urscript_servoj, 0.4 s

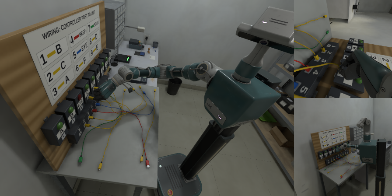R joints 25 57 -21 101 61 -40 -66, 633 -304 1001, 76 -30 -58, 37 93 1, 0, tips 17 40 124, 17 52 125, 7 45 64, -10 43 57, -22 42 51. Torso joints 731. Base. Camera 611 337 1562, -32 -69 -65, -94 30 15
servoj([0.4365, 0.9862, -0.3674, 1.7699, 1.0645, -0.7028, -1.1497])
rq_move(255)
set_thumb([0.017, 0.040, 0.124])
set_index([0.017, 0.052, 0.125])
set_middle([0.007, 0.045, 0.064])
set_ring([-0.010, 0.043, 0.057])
set_little([-0.022, 0.042, 0.051])
set_torso([0.731])
set_base([0.000, 0.000, 0.0000])

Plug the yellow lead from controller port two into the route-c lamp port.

servoj([0.4439, 0.9815, -0.3675, 1.7528, 1.0607, -0.6942, -1.1617])
set_thumb([0.016, 0.042, 0.123])
set_index([0.017, 0.049, 0.124])
set_middle([0.007, 0.044, 0.069])
set_ring([-0.010, 0.042, 0.060])
set_little([-0.021, 0.041, 0.054])
set_base([0.000, 0.000, -0.0001])
